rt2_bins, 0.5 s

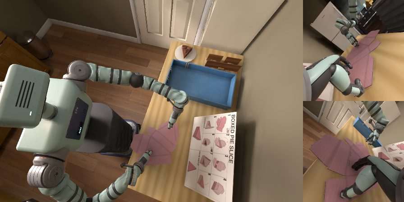R 411 -147 13, 2 1 -100, 55 83 2, 64, tips 10 -1 104, 18 74 105, 4 77 105. L 552 75 33, -5 -22 -97, 24 94 -22, 22, tips 15 -16 89, 13 -66 91, 6 -37 62. Base. Camera 505 -106 971, -10 33 -94, 99 11 -6

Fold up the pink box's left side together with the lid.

0 128 128 128 128 128 128 106 130 133 128 128 128 128 128 125 128 125 123 141 128 128 128 176 127 129 129 128 128 128 128 128 128 128 128 128
